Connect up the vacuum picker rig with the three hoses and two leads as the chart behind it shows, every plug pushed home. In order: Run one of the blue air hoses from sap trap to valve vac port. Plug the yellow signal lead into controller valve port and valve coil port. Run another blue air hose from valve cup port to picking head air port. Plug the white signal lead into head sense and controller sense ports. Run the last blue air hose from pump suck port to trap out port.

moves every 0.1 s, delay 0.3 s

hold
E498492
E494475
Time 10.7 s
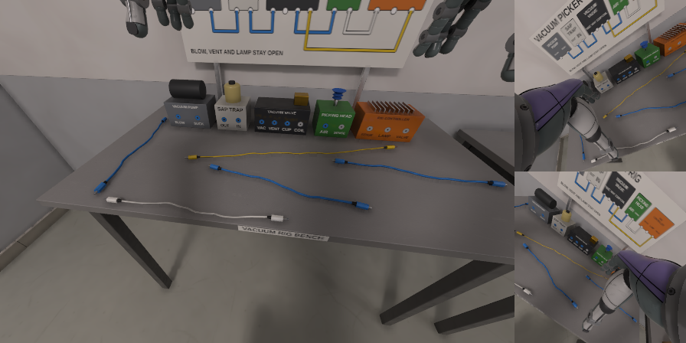C541 R557507307500600500504500600096t515488623i521606624m504606625r487607622e613500256 L477500315500600500496500400096t515512623i521394624m504394625r487393622e412489275 E503541

E490460
E490460
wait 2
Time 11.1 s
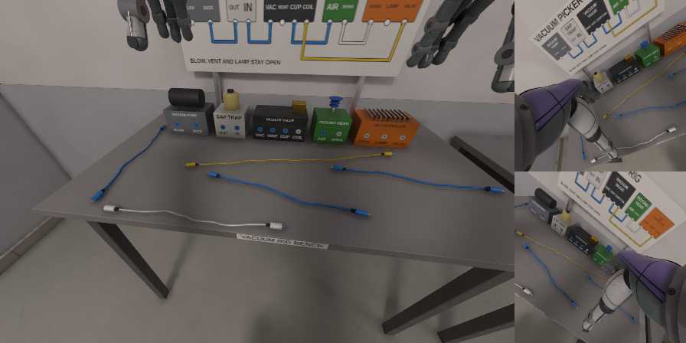C538 R556508307500600500502500600096t515488623i521606624m504606625r487607622e612501256 L476501314500600500498500400096t515512623i521394624m504394625r487393622e412491273 E502538

hold
hold
hold
hold
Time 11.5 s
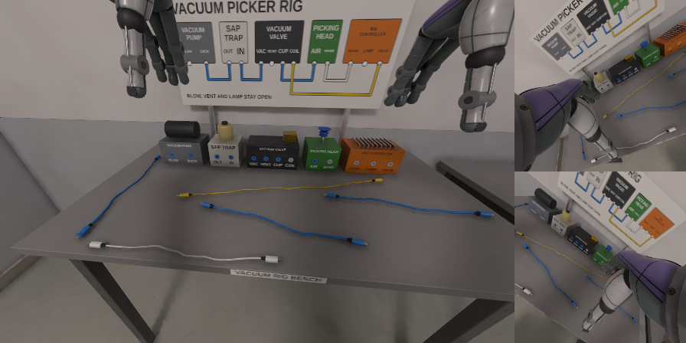C531 R553511308500600500500500600096t515488623i521606624m504606625r487607622e612504259 L473504313500600500501500400096t515512623i521394624m504394625r487393622e410493269 E500531

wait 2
Li498500500m500512501r500507501
Li496500500m500543488r500533498
Li495500500m501558464r502561474
Lm502544455r502555453
Li498500500m502520466r505530450
Lm501505485r502507473
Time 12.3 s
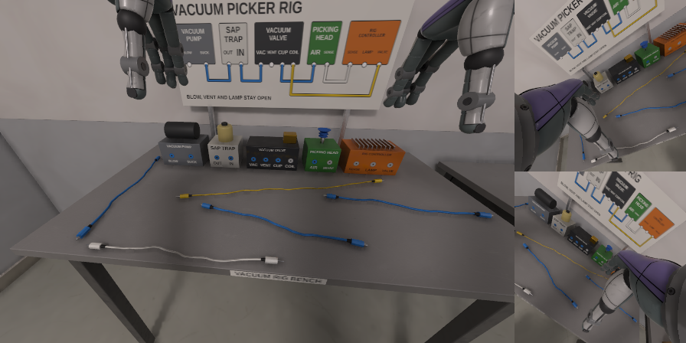C531 R553511308500600500499500600096t515488623i521606624m504606625r487607622e612504259 L473504312500600500501500400094t515512623i519394624m504411625r487405623e410493269 E500531

Lm500502493
Lm500500495r500500495
Rm500499500
Ri498500500m500488501r500494501
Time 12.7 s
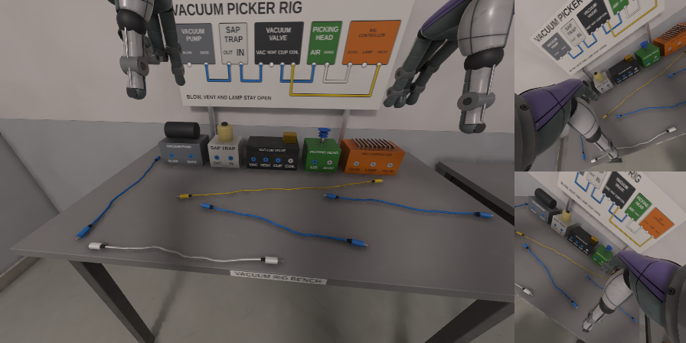C531 R553511308500600500499500600096t515488623i521606624m504606625r487607622e612504259 L473504312500600500501500400072t515512623i516395624m506456579r490460571e410493269 E500531

Ri496500500m500457488r500467498
Ri495500500m502442464r502438474
Rm502456455r502445453
Ri498500500m502480465r504470450
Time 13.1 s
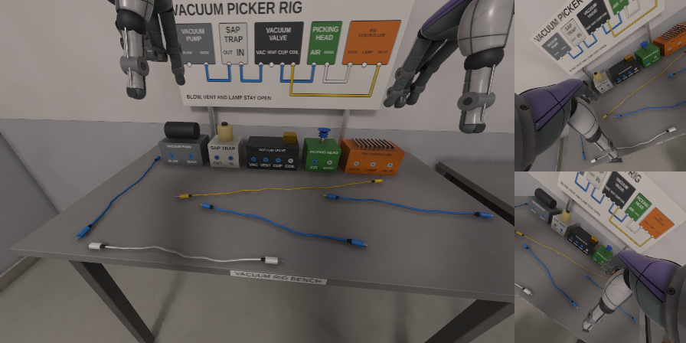C531 R553511308500600500499500600096t515488623i521606624m504606625r487607622e612504259 L473504312500600500501500400072t515512623i515394624m506456575r490460566e410493269 E500531

hold
Rm500498493
Rm500500496r500500496
Rt500505501i500495501 L499504503500500501500t500495501i500504501
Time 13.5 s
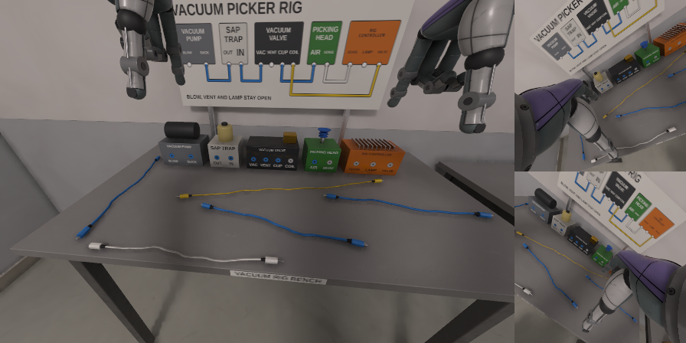C531 R553511308500600500499500600072t515488623i516604624m506545582r490541579e612504259 L473504312500600500501500400072t515512623i515394624m506456574r490460566e410493269 E500531

Rt500510501i500490501 L498512509500500504500t500490502i500510502
Rt500512501i500489501 L496524517501501508500t500488501i500511501
Rt500513500i500488500 L494535525501501512500t500487500i500513500
Rt500512500i500487500 L493540530501501514500t500490500i500511500
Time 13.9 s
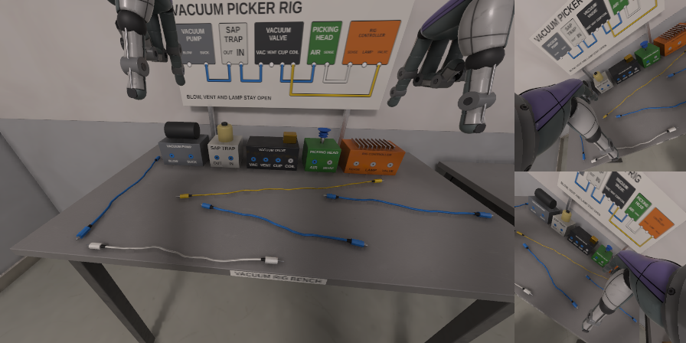C531 R553511308500600500499500600070t515489623i516604624m506544575r490540567e612504259 L473504313500600500501500400070t515511623i515396624m506456574r490460566e410494269 E500531

Rt500513500i500487500 L493543532501501515500t500489500i500512500e506512512
Rt500514500i500487500 L493543531502501515500t500487500i500512500
Rt500512500i500488500 L492543531502501515500t500489500i500512500
Rt500510500i500488500 L492543532502501515500t500490500i500512500
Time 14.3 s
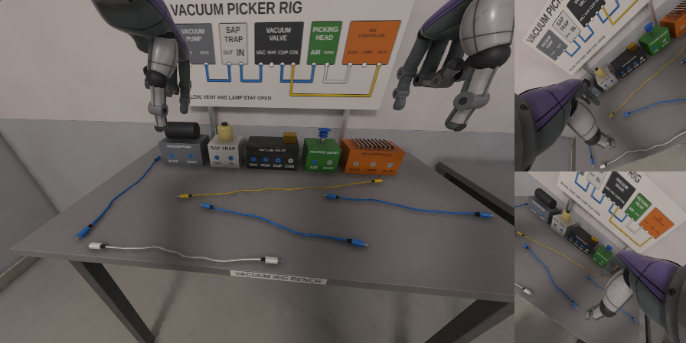C531 R553511308500600500499500600049t515503624i516590625m506544575r490540566e612504259 L470516321486599501500501400049t515497625i516410625m506456574r490460566e412498274 E500531

Rt500508500i500489500 L492544532502501515500t500491500i500512500
Rt500509500i499496500 L493544531502501515500t500491500i500505500e512514513
Rt500505500i499496500 L493544531502501515500t500491500i500505500e516514514
Rt500503500i500497500 L492542531502501515500t501491498i501511497m500500499e517516514
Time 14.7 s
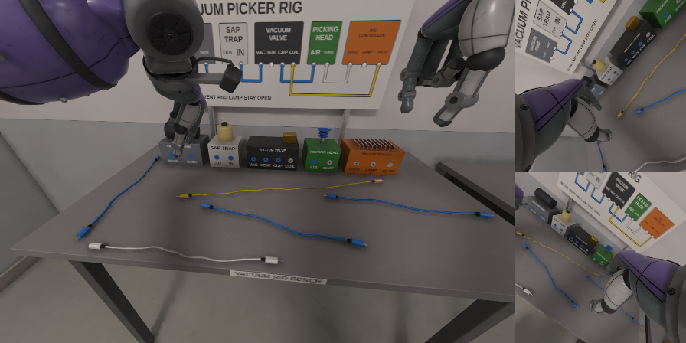C531 R553511308500600500499500600026t515518624i516574625m506544575r490540566e612504259 L466534335464593503498502400028t515484625i516425625m506456574r490460566e415504280 E500531

Rt500502499i500496499 L492544532502502515500t500499500i500502500m500501500e519520515
Rt501515496i502485496m500500498r500500498 L493539528502502513500t500496499i500503499m500501500e518519513
Rt500502500i500498500m500500499r500500499 L495526519502501508500t501483495i502514495m500500498r500500498
Rt500510497i501491497m500500498r500500498 L497515511501500505500t500499500i499500500m500499500r499500500
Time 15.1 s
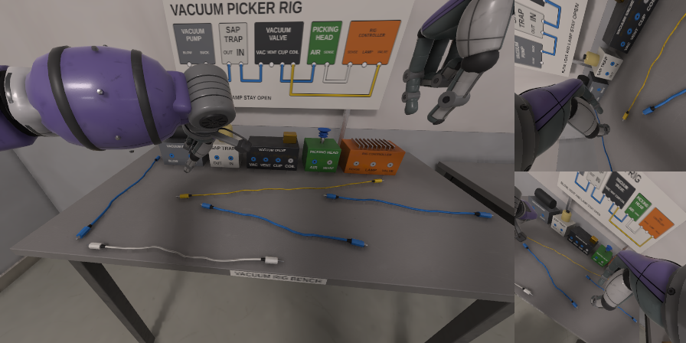C531 R553511308500600500499500600013t515527624i515567625m506543575r490540566e611504259 L462552348444583505496503400013t515473625i516434626m506456574r490460566e422511286 E500531

Rt499494502i499507502m500500501r500500501 L499506505501500502500t501491497i501509497m500500499r500500499
Lt499510503i498490504m500500502r500500501
Ri499508502 Li499492502m500500501
Lr500500501
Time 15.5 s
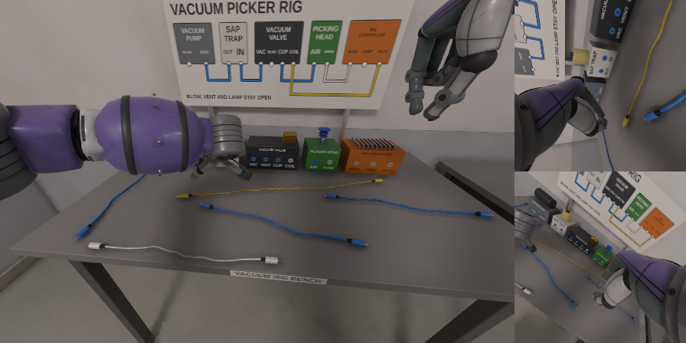C531 R553510308500600500499500600002t515534623i516558624m506544573r490540565e611504259 L458567359431572507494504400000t516461622i517446622m506457573r490460565e429517290 E500531

hold
R498501500500500501500
R494503501499499503500
R490505501498498506500
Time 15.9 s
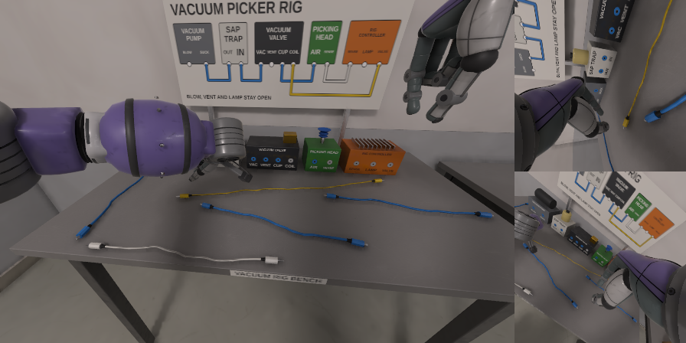C531 R553510308500600500499500600009t515530624i516564625m506544574r490540566e611504259 L458567360431572507494504400008t515470624i516437625m506456574r490460566e429518290 E500531

R486507501497498509500e502502499
R482508501497499512500e501501499
R477509501496499514500e502504500
R474510500494500517500e502506501
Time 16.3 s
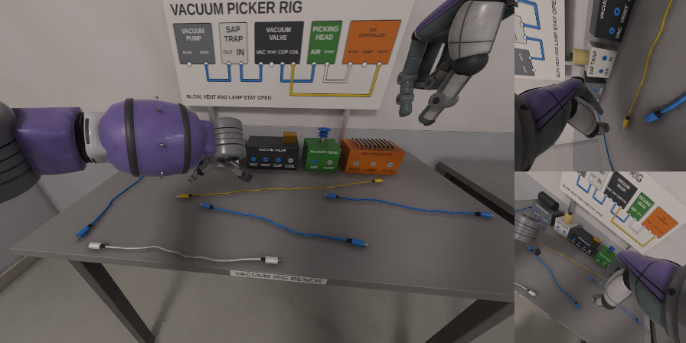C531 R551512308495600499498501600009t515530624i516564625m506544574r490540566e611505259 L458567360431572508494504400010t515471625i515436625m506456574r490460566e429518290 E500531

R470509499492501521500e503507500
R467508497490502525500e503508500
R465506496487504527500e504509500
R464502495485506530500e504510500
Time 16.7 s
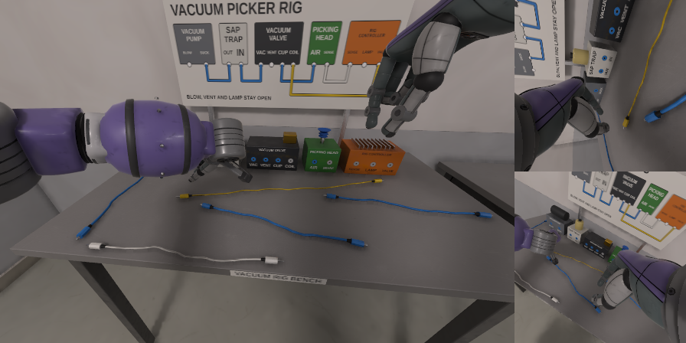C531 R542515308479598493496506600009t515530624i516564625m506544574r490540566e612506259 L458567360431572508494504400010t515471625i515436625m506456574r490460566e429518290 E500531

R463499495481507533500e504511500
R464494496478508535500e504510499
R469489498475510535500e504512500
R473485501470512537500e504513500
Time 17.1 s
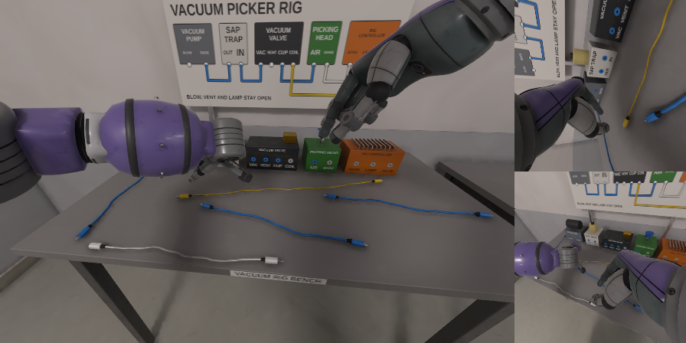C531 R524517306440577478495524597009t515530624i516564625m506544574r490540566e613510260 L458567360431572508494504400010t515471625i515436625m506456574r490460566e429518290 E500531

R479482507467513539500e504513499
R486481514464515539500e505513498
R495482522460516540500e505512497
R504485529458517540500
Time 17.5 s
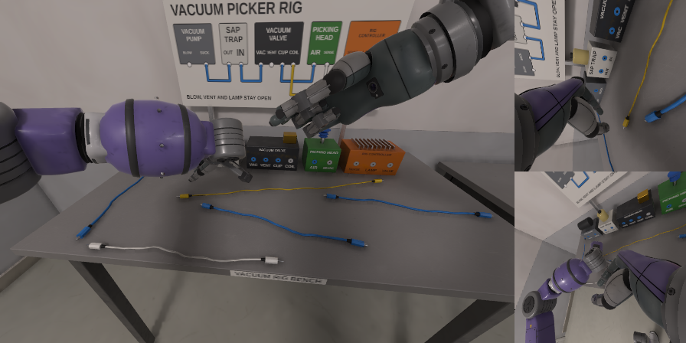C531 R508511304408525469488555582009t515530624i516564625m506544574r490540566e615514260 L458567360431572508494504400010t515471625i515436625m506456574r490460566e429518290 E500531

R512489537454519542500
R518495541451518543500
R520502541450516542500
R521508539452514541500
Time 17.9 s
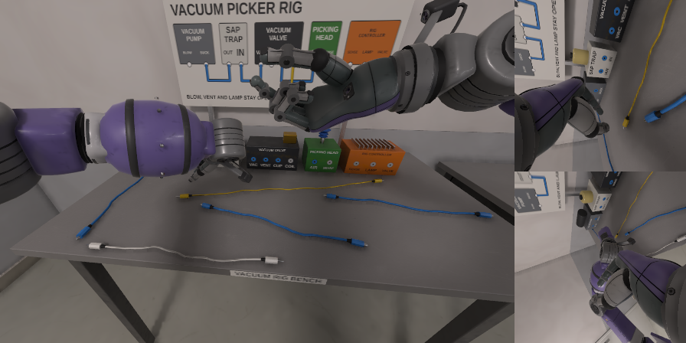C531 R505500314409459498462580547009t515530624i516564625m506544574r490540566e616519259 L458567360431572507494504400010t515471625i515436625m506456574r490460566e429518290 E500531

R522515536454512541500e498508506
R525523533456512542500e498504505
R527530530458513544500e498504504
R527535525460514544500e499507504
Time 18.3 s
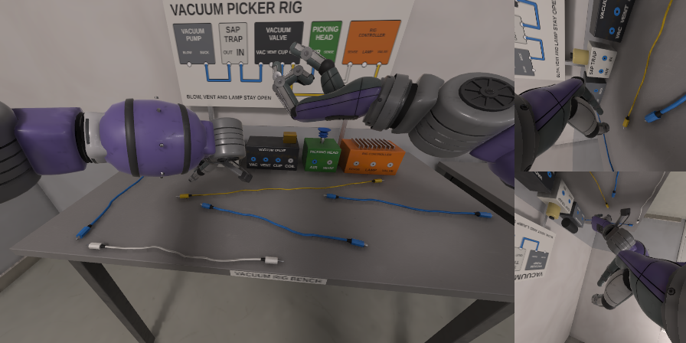C531 R515499334453435560421561505009t515530624i516564625m506544574r490540566e616524260 L458567360431572508494504400010t515471625i515436625m506456574r490460566e429518290 E500531

R528540521462515544500e497507505
R528544518466517543500e498506505
R530543520470521541500e493504510
R529539527476526533500e486503519
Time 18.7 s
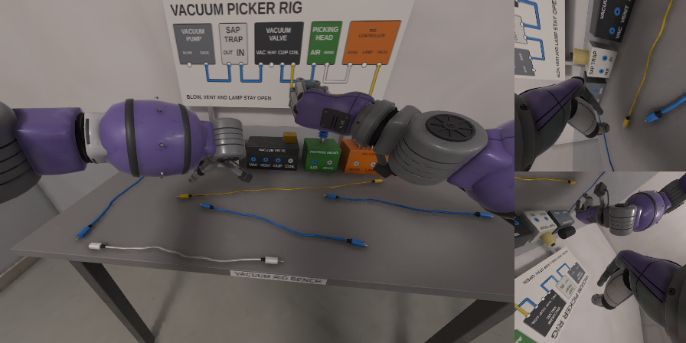C531 R528513349501473596400501501009t515530624i516564625m506544574r490540566e615526262 L458567360431572508494505400010t515471625i515436625m506456574r490460566e429518290 E500531

R526532531481529522500e477503528
R523531528483530514500
R519531520483529510500
R514529511483527508500
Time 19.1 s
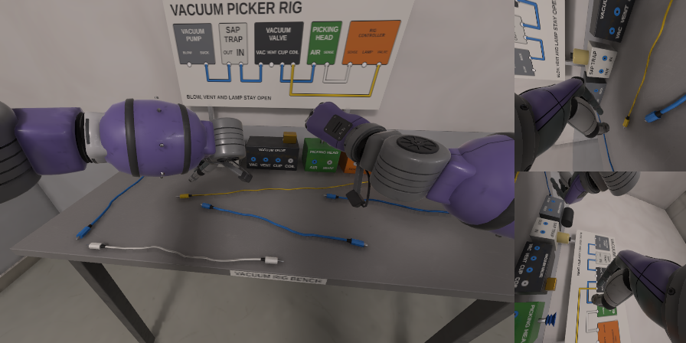C531 R542534358531527591421454540009t515530624i516564625m506544574r490540566e612529267 L458567360431572508494505400010t515471625i515436625m506456574r490460566e429518290 E500531

R510529504483525506500
R506527498484523504500
R503526493485521503500
R500522490486518503500
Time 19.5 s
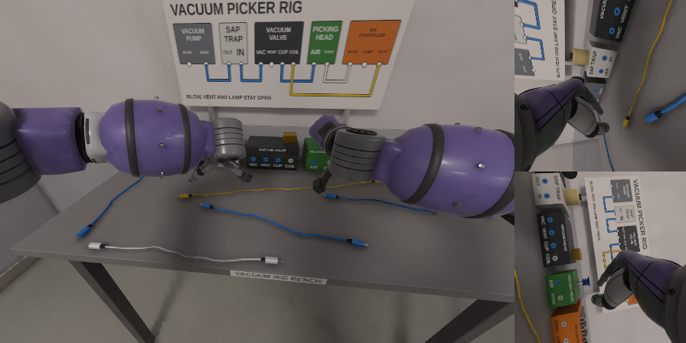C531 R552548366557555561455459579009t515529624i516564625m506544574r490540566e601530279 L458567360431572508494504400010t515471625i515436625m506456574r490460566e429518290 E500531

R498517488487515502500
R497515487489513501500
R497513488490511500500
R497509490492509500500
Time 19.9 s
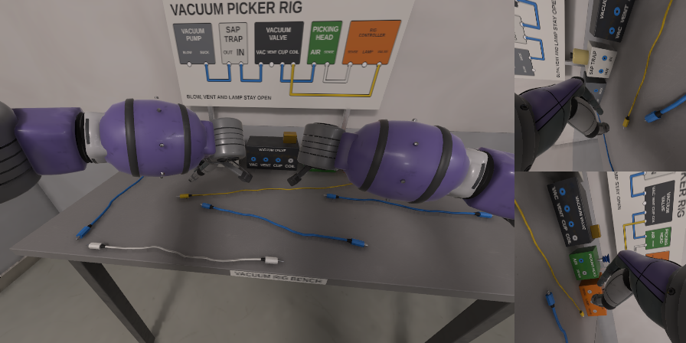C531 R554560362567569527485477596009t515530624i516564625m506544574r490540566e590532286 L458567360431572507494504400010t515471625i515436625m506456574r490460566e429518290 E500531

R497506492494507500500
R498504494496504500500
R499502497498502500500
hold
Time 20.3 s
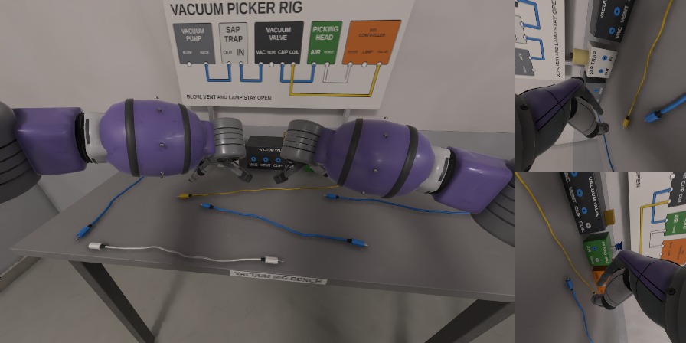C531 R553566356569572505501491600009t515530624i516564625m506544574r490540566e584534290 L458567360431572507494504400010t515471625i515436625m506456574r490460566e429518290 E500531

hold
R500500500
B500499500
B500496499
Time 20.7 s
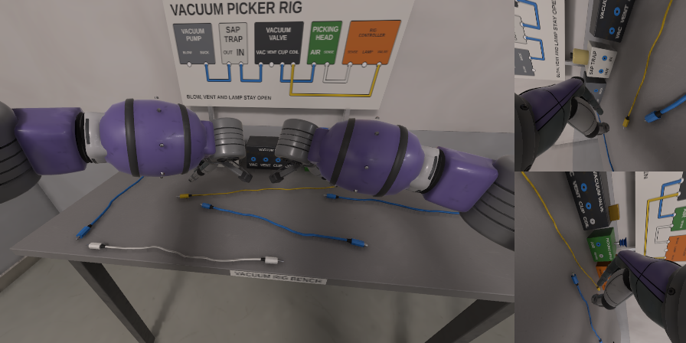C531 R553567354569572499506495600009t515530624i516564625m506544574r490540566e582534290 L458567360431572508494504400010t515471625i515436625m506456574r490460566e429518290 E500531

B501492498
B501487497
L501500500 B501484496
B501480495
B501477495
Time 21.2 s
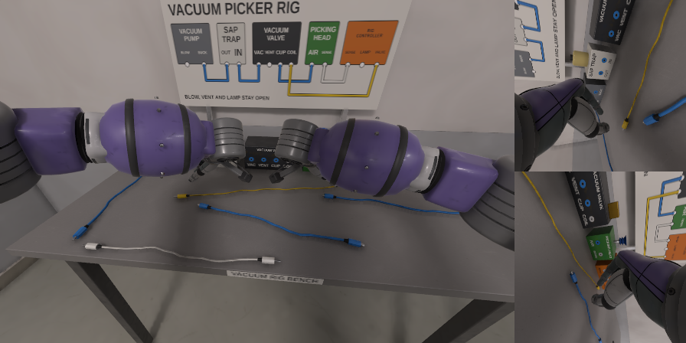C531 R553567354570572500506495600009t515530624i516564625m506544574r490540566e581534290 L459567360431572508494504400010t515471625i515436625m506456574r490460566e428518290 E500531

B501474494
B502471494
B502469493
B502467492
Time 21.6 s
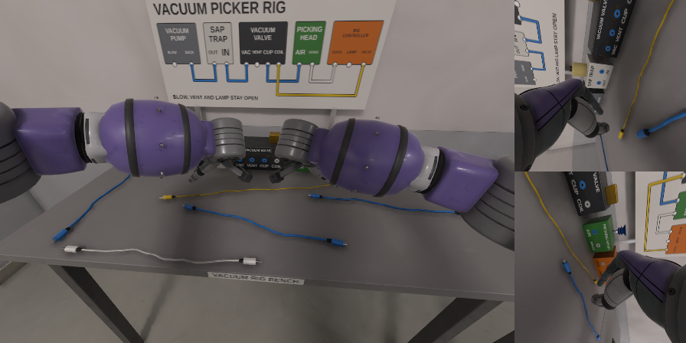C531 R553567354570572500506495600009t515530624i516564625m506544574r490540566e582534290 L459567359431572508494504400010t515471625i515436625m506456574r490460566e429518290 E500531

B502465491
B502463492
B502463492
B502462491
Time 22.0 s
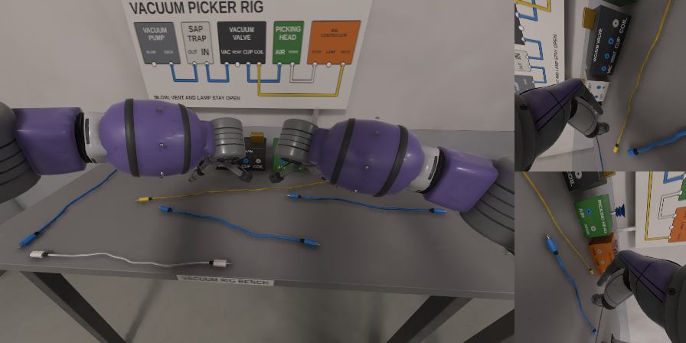C531 R553567354570572500506495600009t515530624i516564625m506544574r490540566e580534291 L459567359431572508494504400010t515471625i515436625m506456574r490460566e427518290 E500531

B502461491
B502462491
B502462491
B502463491
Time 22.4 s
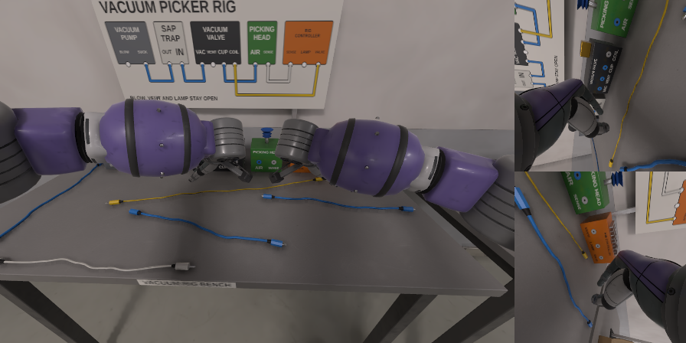C531 R553567354569572500506495600009t515530624i516564625m506544574r490540566e580534291 L458567359431572507494504400010t515471625i515436625m506456574r490460566e426518290 E500531

B502464492
B502466492
B502468493
B502472493
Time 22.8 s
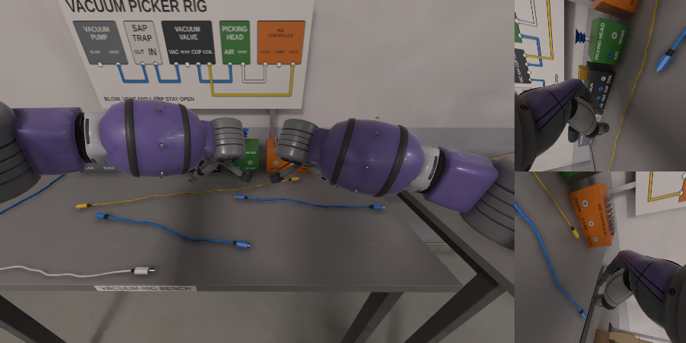C531 R553567354569572500506495600009t515530624i516564625m506544574r490540566e582534290 L458567359431572507494504400010t515471625i515436625m506456574r490460566e429518290 E500531

B502474494
B501477495
B501480496
B501484496
